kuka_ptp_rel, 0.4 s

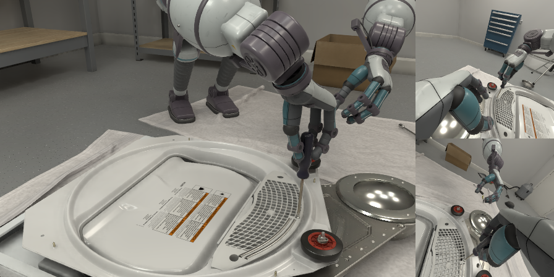R joints 109 14 -66 33 101 -76 -97, 962 -96 267, 1 2 -100, -23 97 2, 14, tips 21 40 153, 33 76 154, 8 73 154. L joints 88 48 -70 93 70 -18 44, 824 96 284, -7 -71 -70, -100 9 0, 46, tips 21 -25 153, 34 -91 155, 9 -92 154. Torso joints 17. Camera 1542 -504 600, -86 30 -41, 33 94 0

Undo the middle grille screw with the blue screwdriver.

R: PTP_REL {A1 0.17, A2 0.72, A3 -0.06, A4 1.57, A5 -0.29, A6 -0.23, A7 1.33}
R: GRIP(0.3)
L: PTP_REL {A1 -0.07, A2 0.00, A3 0.09, A4 0.15, A5 -0.32, A6 -0.07, A7 0.22}
L: GRIP(46.9)
